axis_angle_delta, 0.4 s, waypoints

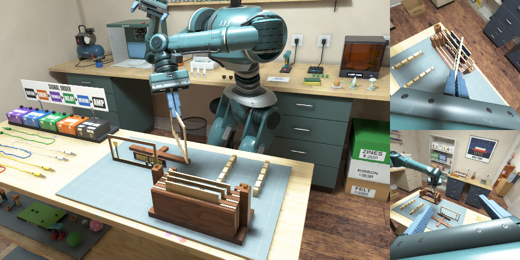R 375 -115 1302, 58 78 -23, 79 -46 41, 110. L 495 365 1074, 12 56 -82, 98 -22 0, 3. Base. Camera 788 1057 1402, -40 -79 -46, -88 48 -6

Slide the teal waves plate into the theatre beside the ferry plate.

right position: 0.0 0.0 0.0
left position: -0.1 7.1 0.1; rotation: 0.03 -0.01 1.00 26.8; gripper: 0.0
base: 0.0 0.0 0.0
